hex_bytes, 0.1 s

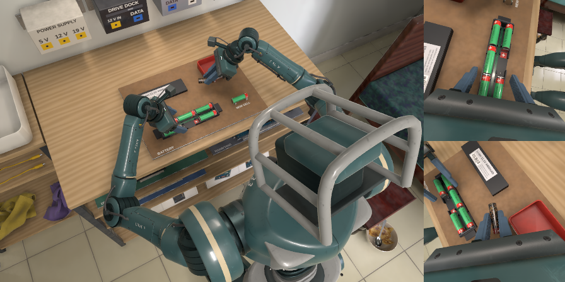R 35 874 701, -57 82 -8, -13 1 99, 17. L -64 912 544, 50 82 27, 48 0 -88, 72. Base. Camera 1751, 5 89 46, 100 -6 0

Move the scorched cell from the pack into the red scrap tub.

7A89067C879C81886EED58277887A9800800800592800800800
